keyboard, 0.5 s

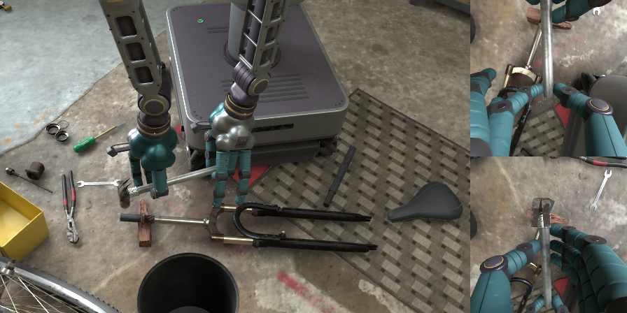R -158 1197 899, -7 100 0, -37 -2 93, 16, tips 0 -31 232, 37 12 235, 0 13 234, -37 13 234. L 20 1200 967, -23 97 -9, -37 0 93, 15, tips 0 23 231, 37 -124 232, 0 -21 234, -37 -124 232. Camera 1402, 5 76 65, 100 -7 0

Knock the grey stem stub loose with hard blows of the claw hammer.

R> d4 r22 k3 j6 x15 L> w1 x15
